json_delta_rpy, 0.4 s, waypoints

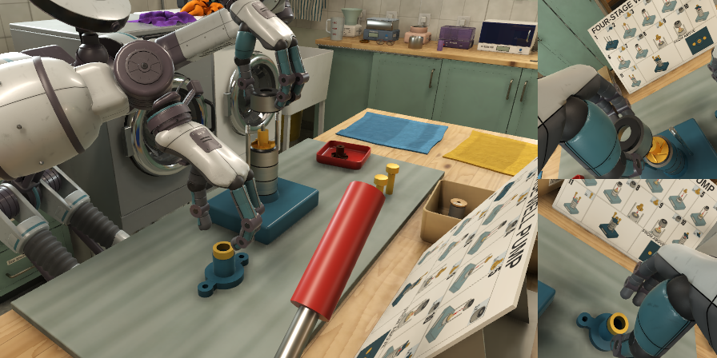R 718 -372 1009, 1 0 -100, 97 -24 1, 54, tips 21 21 153, 34 95 155, 9 96 154. L 701 -147 1161, 0 1 -100, -98 17 1, 50, tips 22 -23 153, 33 -93 155, 9 -92 154. Camera 989 -890 1374, -32 84 -44, 93 36 1

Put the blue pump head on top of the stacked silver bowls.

{"right": {"position": {"x": 0.2, "y": 0.8, "z": 0.0}, "thumb": {"thumb_x": 0.1, "thumb_y": 0.9, "thumb_z": 0.1}, "index": {"index_x": 0.0, "index_y": -0.2, "index_z": 0.0}, "middle": {"middle_x": -0.1, "middle_y": -0.6, "middle_z": -0.2}}, "left": {"position": {"x": -1.3, "y": -9.6, "z": -6.4}, "rotation": {"roll": -0.5, "pitch": 0.0, "yaw": -3.9}, "grip": 0.29, "thumb": {"thumb_x": 1.4, "thumb_y": -26.2, "thumb_z": -5.2}, "index": {"index_x": -2.0, "index_y": 14.2, "index_z": -2.9}, "middle": {"middle_x": 0.3, "middle_y": 12.1, "middle_z": -3.1}}}
